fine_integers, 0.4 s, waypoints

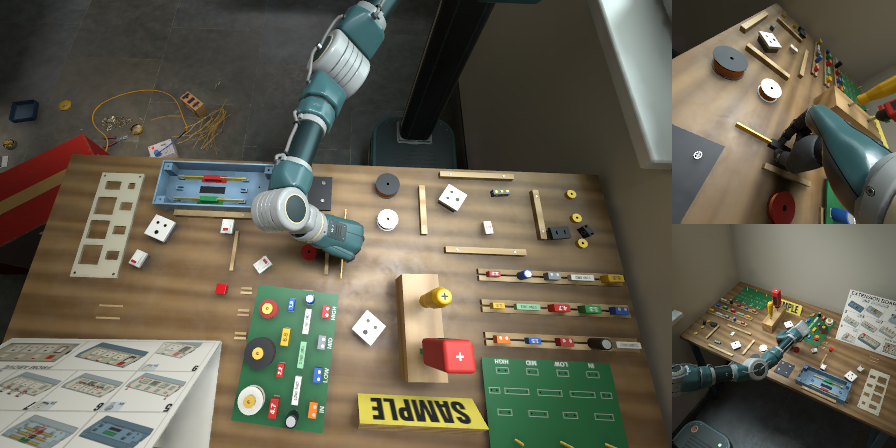R 627 -320 15, 0 0 -100, 7 100 0, 0, tips 15 36 124, 17 58 125, 7 44 68, -10 40 60, -21 40 54. Base. Camera 809 -330 667, -33 -1 -95, -6 100 1
62662,-32007,1532,-1113,-31382,-61,0,1519,3608,12395,1653,5764,12508,660,4384,6759,-989,4012,5966,-2127,3974,5418,0,0,0

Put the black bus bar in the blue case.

62220,-33034,4032,-1114,-31379,-60,0,1715,5156,11855,1868,4283,11951,663,4388,6322,-989,4112,5666,-2148,4117,5116,81,-8,6
